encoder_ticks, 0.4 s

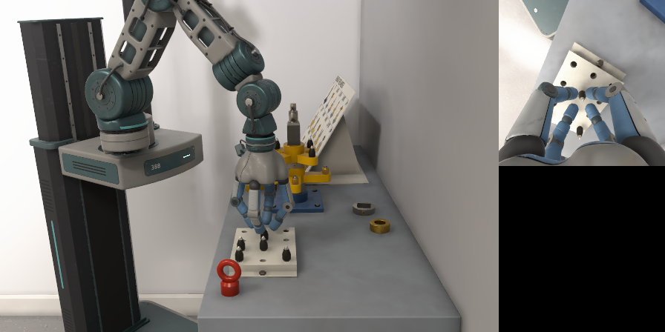R joints 41 -51 28 118 0 34 -8, 523 -44 60, -1 0 -100, 95 32 -1, 26, tips 0 -22 157, 22 0 158, 0 22 158, -22 0 158. Torso joints 574. Base. Camera 1111 -841 482, -59 76 -29, 80 60 -4
2512,1463,2370,3388,2044,2440,1961,26,0,-22,157,22,0,158,0,22,158,-22,0,158,574,0,0,2048

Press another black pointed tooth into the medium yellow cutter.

2510,1465,2401,3389,2047,2402,1960,14,0,-17,157,16,0,158,0,16,158,-17,0,158,574,0,0,2048
